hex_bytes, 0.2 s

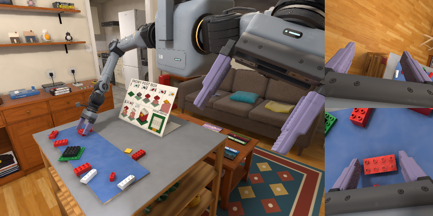R -489 517 944, -41 79 -46, -75 0 67, 79. L 94 100 202, -53 80 -27, -77 -32 55, 94. Base. Camera 551, -1 38 93, 100 2 0

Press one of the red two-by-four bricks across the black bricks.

7FD8008098008008007B8800800800800800800000800800800
